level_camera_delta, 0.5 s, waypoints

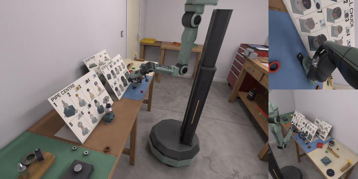R 28 603 1214, 5 85 53, -99 -3 14, 18, tips 22 30 129, 23 81 131, 8 54 76, -13 52 67. Base. Camera 654, 2 49 87, 100 -3 0

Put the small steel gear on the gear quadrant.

R500511500500500500485t502509496i502490496m500500500r500500500
